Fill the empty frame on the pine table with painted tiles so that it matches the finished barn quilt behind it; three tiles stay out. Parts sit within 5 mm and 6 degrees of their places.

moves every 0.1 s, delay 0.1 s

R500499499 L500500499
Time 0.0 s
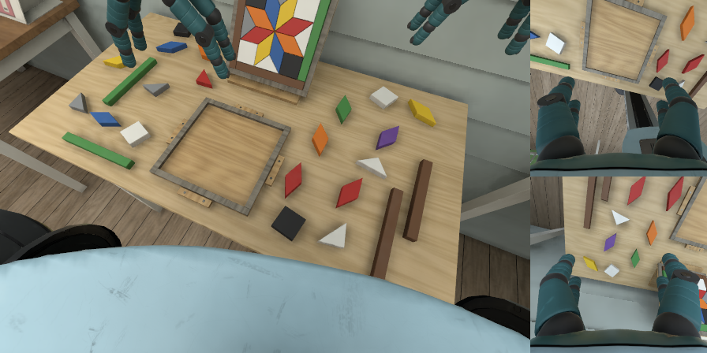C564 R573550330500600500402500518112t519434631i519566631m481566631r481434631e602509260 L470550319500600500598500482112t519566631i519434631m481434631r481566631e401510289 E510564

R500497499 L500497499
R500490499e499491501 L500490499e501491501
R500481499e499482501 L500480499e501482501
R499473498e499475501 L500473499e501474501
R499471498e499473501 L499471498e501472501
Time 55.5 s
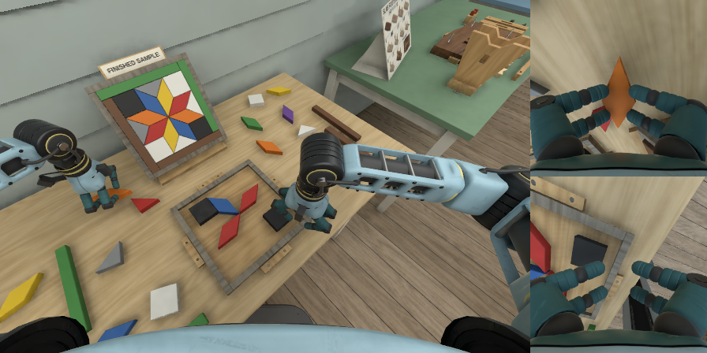C555 R527624304499600501588502453029t519478609i519522609m481522609r481478609e601573282 L401632322499600501471499596021t519519609i519482609m481482609r481518609e374561251 E500555

R581500503 L586500471e506514515
R583501503 L590500476e512523527
R586500503 L591500481e519530537
R588500503 L592500485
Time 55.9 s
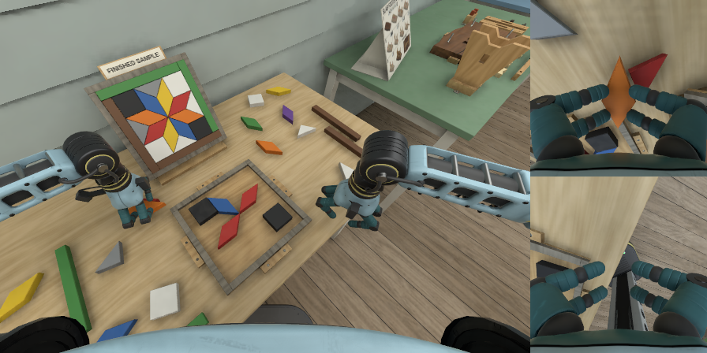C555 R553624305499600500588501453029t519478609i519522609m481522609r481478609e618565263 L428632313499600500471499596021t519519609i519482609m481482609r481518609e376567258 E500555

R582499503 L591501488500500499500
R571498502 L587501491
R552498502 L577502494
R534499501 L563502496i500507496m500507496r500493496
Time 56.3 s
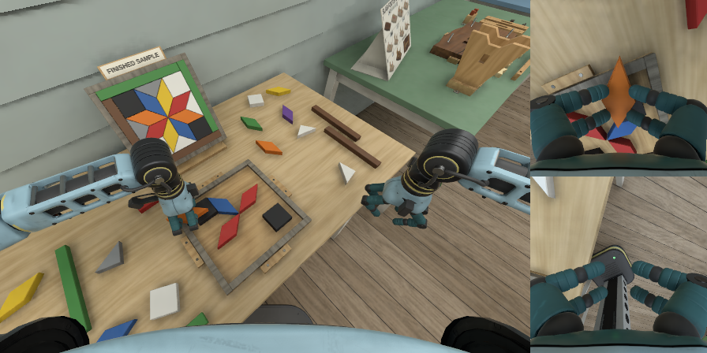C555 R577624306499600500588501453029t519478609i519522609m481522609r481478609e625557247 L456633310499600500471499596020t519519609i519482609m481482609r481518609e389579273 E500555

R518500500 L545502497
R509500499 L529502498
L515501498
L507500499
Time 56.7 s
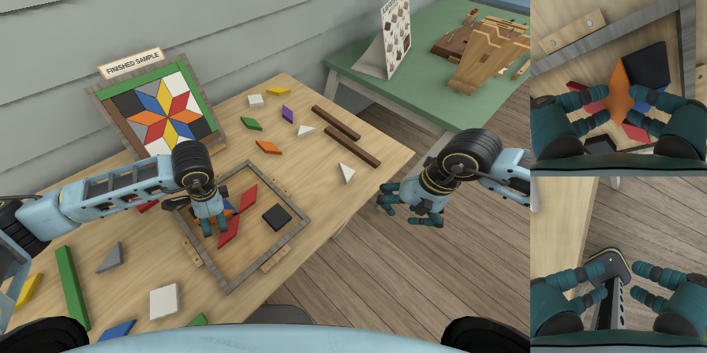C555 R582624306499600500588501453029t519478609i519522609m481522609r481478609e625555244 L468633309499600500471500596021t519519609i519482609m481482609r481518609e398584279 E500555

L502500499
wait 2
R499500499
hold
L500500499
hold
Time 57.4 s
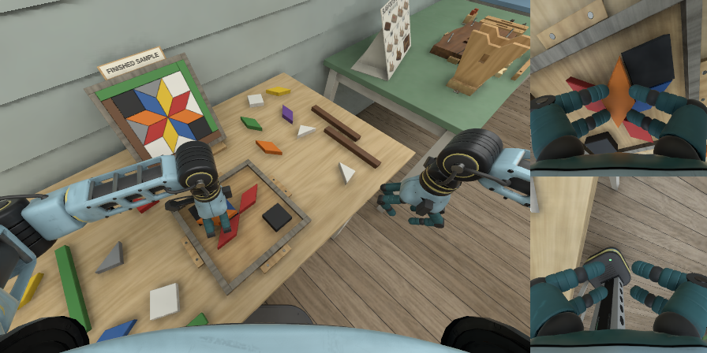C555 R582624306500600500588501453029t519478609i519522609m481522609r481478609e625555244 L469634309499600500471500596021t519519609i519482609m481482609r481518609e398584280 E500555

hold
L499500499
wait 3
R498499499 L498500499
hold
L498500499
hold
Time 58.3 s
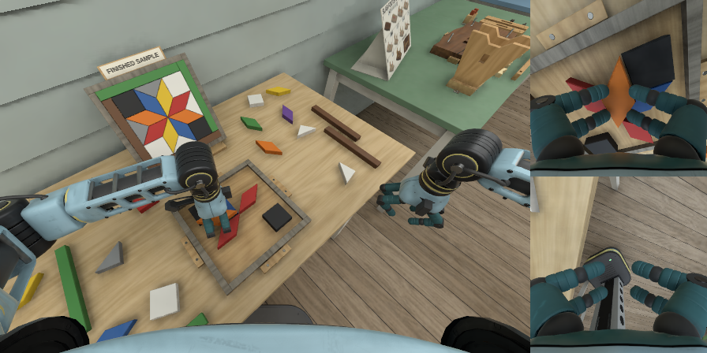C555 R581624306500600500588501453029t519478609i519522609m481522609r481478609e625555244 L468634309499600500471500596021t519519609i519482609m481482609r481518609e398584279 E500555

hold
L499500499500499500500
L498502499
L498503499500498500500
L499504499
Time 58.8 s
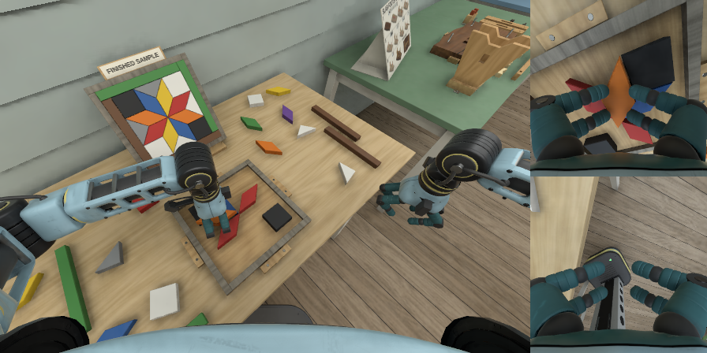C555 R581624306500600500588501453029t519478609i519522609m481522609r481478609e625555244 L468634309499600500470500595021t519519609i519482609m481482609r481518609e398584279 E500555

L500505499
L501506499
L501506500
L502505500
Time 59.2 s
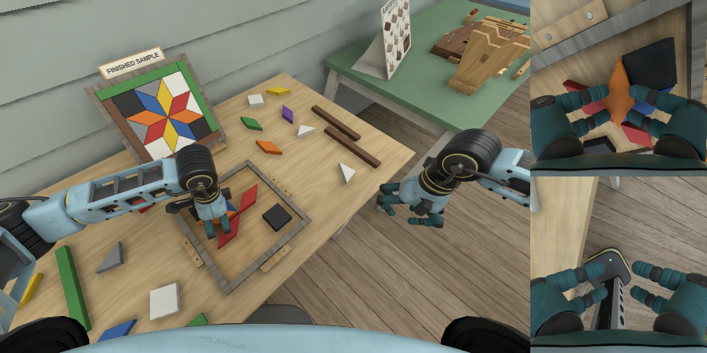C555 R581624306500600500588501453029t519478609i519522609m481522609r481478609e625555244 L468636309499600500469500595021t519519609i519482609m481482609r481518609e398585279 E500555

L502504500
L502504500
hold
L500502499
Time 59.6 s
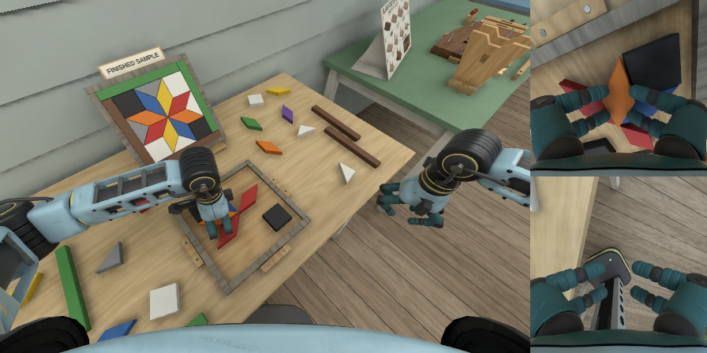C555 R581624306500600500588501453029t519478609i519522609m481522609r481478609e625555244 L469638309499600500469500595021t519519609i519482609m481482609r481518609e399586279 E500555

hold
hold
hold
Li500505498m500505498r500495497
L499499500500500499500t500499499i500502499m500502499r500498499
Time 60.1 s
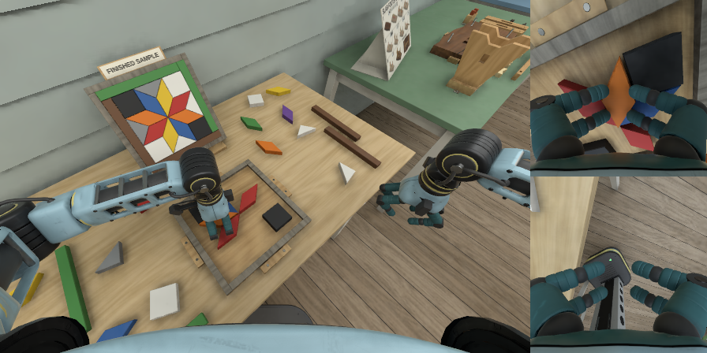C555 R581624306500600500588501453029t519478609i519522609m481522609r481478609e625555244 L469638309499600500469500595021t519519609i519482609m481482609r481518609e399586279 E500555

L499498500t500501500i500499500m500499500r500501500
L499496499t500504500i500497500m500497500r500504500
L499492499i500496500m500496500
L498489499
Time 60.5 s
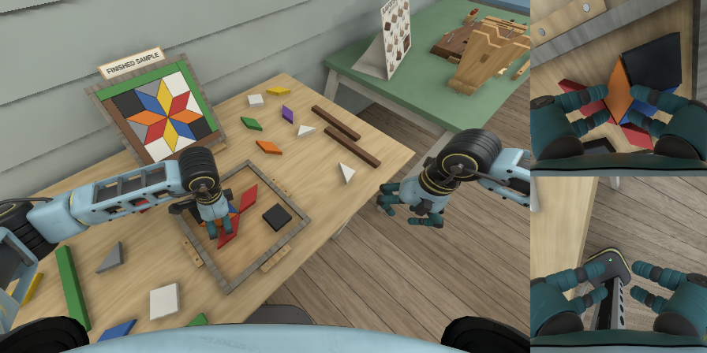C555 R581624306500600500588501453029t519478609i519522609m481522609r481478609e625555244 L469637309500600500469500595026t519522609i519479609m481480609r481521609e399585279 E500555

L492486499r500502500
L484482498
L470472498
L456464497
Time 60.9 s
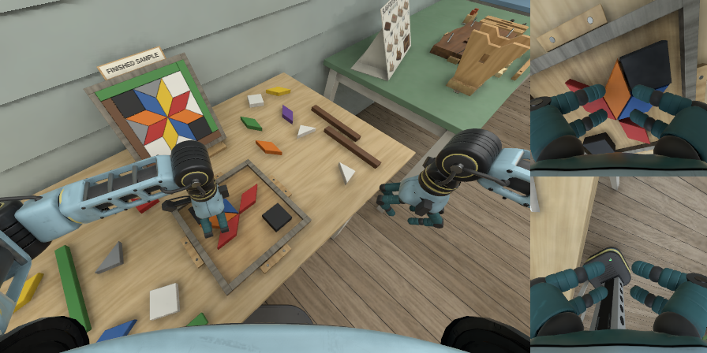C555 R581624306499600500588501453029t519478609i519522609m481522609r481478609e625555244 L465631309500600500469500595029t519522609i519478609m481478609r481523609e395582278 E500555

L440470496
L429482495
L419493495
L416497495
